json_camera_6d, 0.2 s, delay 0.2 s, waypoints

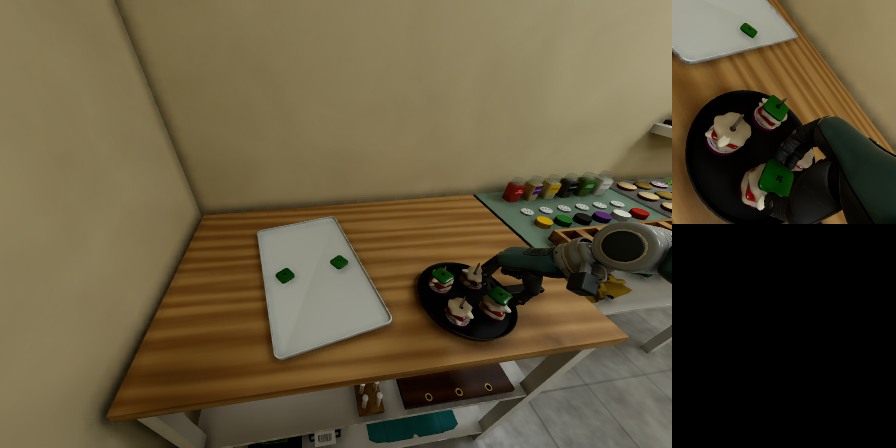R 350 145 531, 0 80 60, -57 -49 66, 33, tips 15 23 124, 23 71 125, 6 71 125, -10 41 58, -22 41 52. Base. Head -14 37. Camera 1374, 0 -79 -61
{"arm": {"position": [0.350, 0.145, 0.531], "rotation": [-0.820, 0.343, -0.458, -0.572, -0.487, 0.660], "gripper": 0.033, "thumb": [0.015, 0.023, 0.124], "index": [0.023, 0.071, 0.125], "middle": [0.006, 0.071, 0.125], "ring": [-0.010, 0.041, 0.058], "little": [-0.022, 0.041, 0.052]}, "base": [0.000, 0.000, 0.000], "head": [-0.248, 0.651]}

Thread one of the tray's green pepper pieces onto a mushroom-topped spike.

{"arm": {"position": [0.350, 0.154, 0.538], "rotation": [-0.818, 0.344, -0.461, -0.576, -0.483, 0.660], "gripper": 0.019, "thumb": [0.016, 0.030, 0.123], "index": [0.023, 0.069, 0.125], "middle": [0.006, 0.069, 0.124], "ring": [-0.010, 0.042, 0.058], "little": [-0.021, 0.041, 0.052]}, "base": [0.001, 0.001, 0.000], "head": [-0.247, 0.651]}
